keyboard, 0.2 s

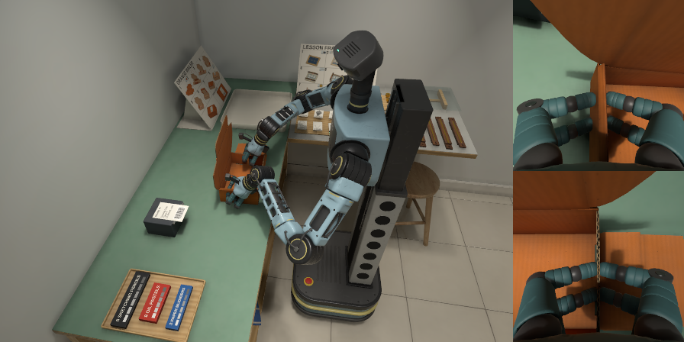R -79 1002 1137, -49 87 7, 13 0 99, 0, tips 19 -6 107, 19 6 107, -19 6 107, -19 -7 107. L -139 996 917, -61 75 25, 16 -20 97, 7, tips 19 14 106, 19 -9 104, -19 -13 104, -19 16 108. Base. Camera 1027, -2 68 73, 100 3 0

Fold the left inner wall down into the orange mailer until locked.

R> thumb 0 0 -1 index 0 0 -1 middle 0 -1 1 L> a1 x6 thumb 0 -1 -1 index 0 1 -1 ring 0 -2 -2
